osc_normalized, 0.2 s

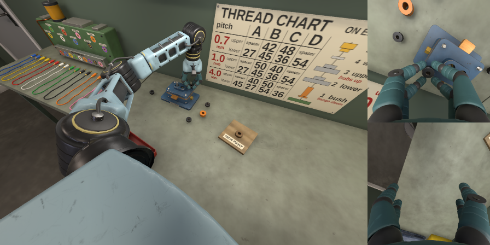R 375 -250 270, -1 1 -100, 66 75 -1, 112, tips 19 -66 131, 19 66 131, -19 66 131, -19 -66 131. L 515 439 89, 0 0 -100, -75 67 0, 8, tips 19 12 131, 19 -12 131, -19 -13 131, -19 12 131. Base. Head 47 52. Camera 103 55 514, 42 44 -79, 73 -68 0

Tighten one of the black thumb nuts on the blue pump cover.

[0.003, 0.001, -0.001, 0.000, 0.000, 0.000, -1.00, 0.000, 0.000, 0.000, 0.000, 0.000, 0.000, 0.000, 0.000, 0.000, 0.000, 0.000, 0.000, 0.004, 0.003, -0.014, 0.007, 0.002, 0.073, 0.99, 0.000, 0.000, 0.000, 0.000, 0.000, 0.000, 0.000, 0.000, 0.000, 0.000, 0.000, 0.000, 0.000, 0.000, 0.000, 0.000, 0.000]
